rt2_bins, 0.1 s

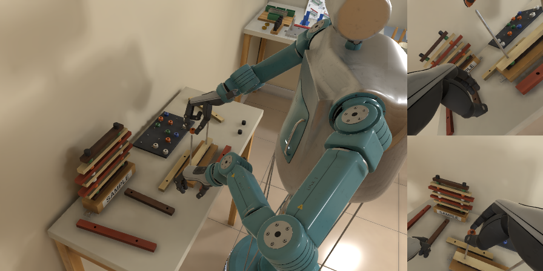R 429 23 220, 19 46 -87, 93 -38 0, 6, tips 16 32 124, 15 62 126, 7 44 67. L 409 160 83, 11 -4 -99, -93 34 -12, 34, tips 15 -22 125, 21 -71 125, 4 -71 125. Camera 353 841 892, 4 -76 -65, -99 -10 6

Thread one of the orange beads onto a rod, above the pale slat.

0 128 128 128 128 128 128 255 128 129 128 129 127 127 128 128 128 128 128 128 128 128 128 166 128 128 128 128 128 128 128 128 128
